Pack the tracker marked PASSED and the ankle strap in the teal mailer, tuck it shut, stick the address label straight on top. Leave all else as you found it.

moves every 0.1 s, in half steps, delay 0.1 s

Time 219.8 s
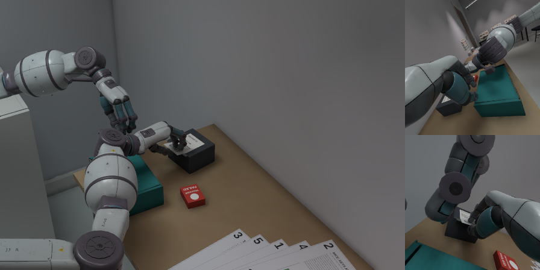C536 R476788627545582537574443537011t522544653i530572655m506579654e440761481 L436773632520591464431539561015t522460653i530425655m506424654e302765666

R497490499
R496468497
R493446495i499494498m500498499e505470497
R489434492501500502500t500503499e506464495
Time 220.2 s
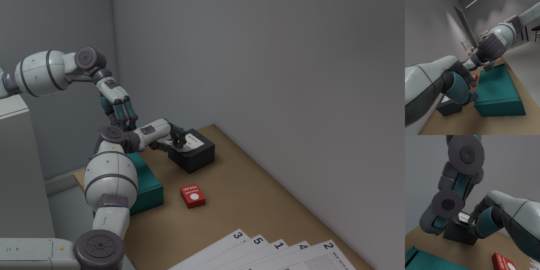C536 R475784627545582537574443537004t522549652i530568654m506577654e440760481 L436773632520591464431539561015t522460653i530425655m506424654e302765666

R492432493t500504499m500498500e505464497
R493438495t500502500i500499500e504466495
R490446494500502500500
R486462489498506501500
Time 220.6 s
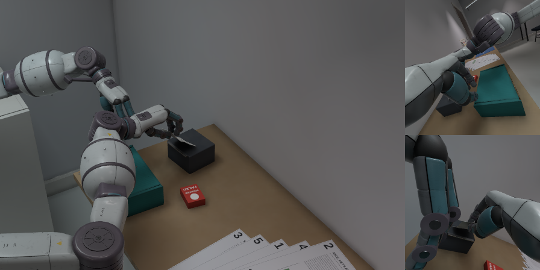C536 R473770625544582537574443536001t522550652i529567654m506575654e441752480 L436773632520591464431539561015t522460653i530425655m506424654e302765666

R467482476500512500500t500502499i500497499m500499500
R441502461500522496500t500503499e499504507
R418512446504528487500e498510510
R403506438510528477500t500504499i500496499m500499500e496518513
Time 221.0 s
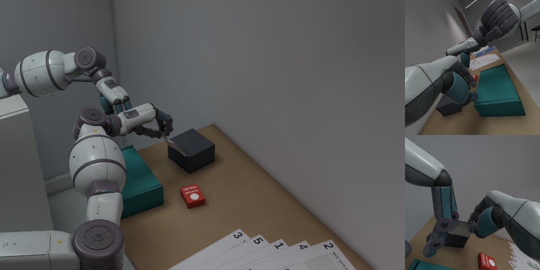C536 R464767618550580532576442527000t522550652i529566654m506574654e441751481 L436773632520591464431539561015t522460653i530425655m506424654e302765666

R395502433517520467500t500505498m500498499e497520504 L500500500
R398504429522508459500t501507498i500495498e498522488
R412508435521498462500t501508497i500494497e498524479
R433510449515494472500t501509497i500493497m500498499e501518475
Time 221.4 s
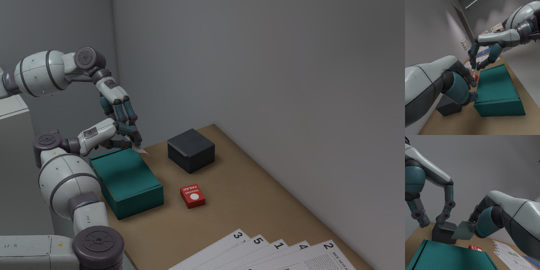C536 R444766604571560537561422510000t522551652i530566654m506573653e441755479 L436773632520591464431539561015t522460653i530425655m506424654e302765666

R457508468509494482500e502510481
R482506487
R496504497
hold
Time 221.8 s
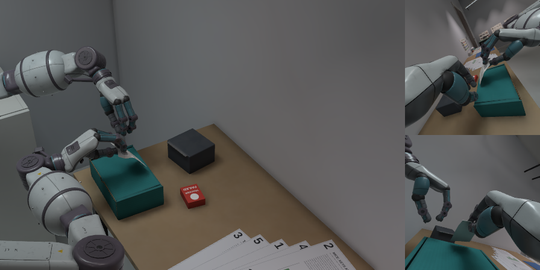C536 R436767598576550543552415507000t522551652i530566654m506573653e441758475 L436773632520591464431539561015t522460653i530425655m506424654e302765666

hold
R500506500510506506500
R500512500519510510500
R500518500513508507500
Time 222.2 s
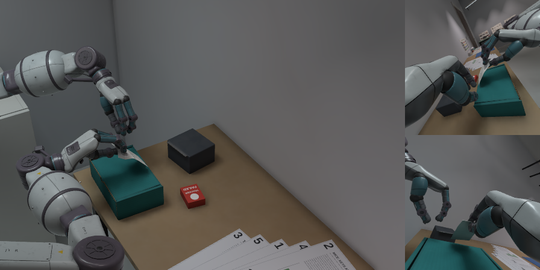C536 R436768598575550543555416502000t522551652i530566654m506573653e441759476 L436773632520591464431539561015t522460653i530425655m506424654e302765666

R500518500505502502500e497512504
R496520497e498506501
R493524495e497510499 L503500496
R488526495e496514502 L513504477
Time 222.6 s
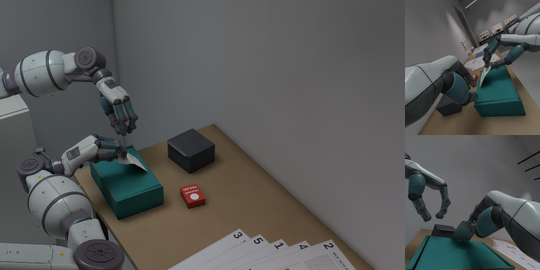C536 R436772598575550544556417497000t522551652i530566654m506573653e440764477 L436773632520591464431539561015t522460653i530425655m506424654e302765666

R487526493e496514502 L525508458
R486526491499500503500 L535510441
R486526491497500504500 L538510435
R490524494497500506500 L538512431
